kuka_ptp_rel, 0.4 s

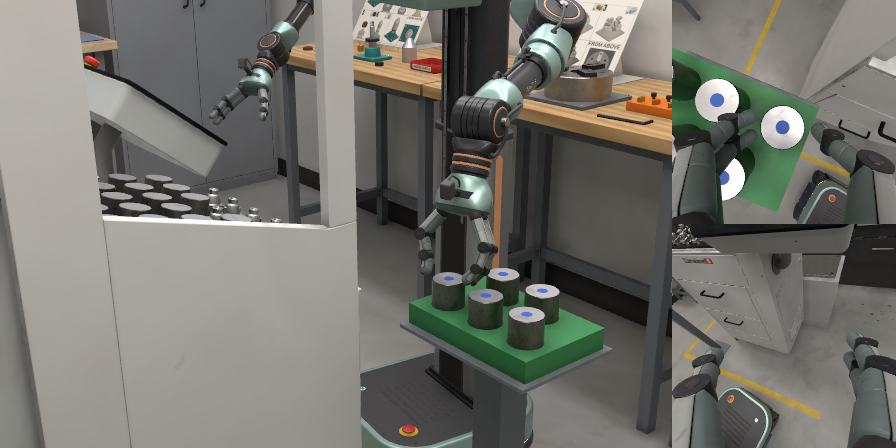R joints -48 64 112 135 -10 3, 372 -326 92, 65 49 -57, 53 -84 -12, 126, tips 0 -75 146, 12 74 147, -12 74 147. L joints -2 60 62 62 -51 94, 440 712 70, 35 19 -92, 47 -88 0, 57, tips 0 38 145, 12 -37 146, -12 -36 146. Torso joints 893. Base. Camera 1169 1774 620, -42 -84 -35, -89 46 -3

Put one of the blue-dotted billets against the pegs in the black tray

R: PTP_REL {A1 0.04, A2 -0.04, A3 0.01, A4 -0.32, A5 -0.02, A6 0.30}
L: PTP_REL {A1 1.80, A2 -2.30, A3 -2.62, A4 -1.53, A5 0.84, A6 -1.96}
L: GRIP(40.7)
L: SET_thumb({thumb_x 0.0, thumb_y -9.1, thumb_z -0.9})
L: SET_index({index_x 0.0, index_y 7.4, index_z -0.4})
L: SET_middle({middle_x 0.0, middle_y 7.7, middle_z -0.4})
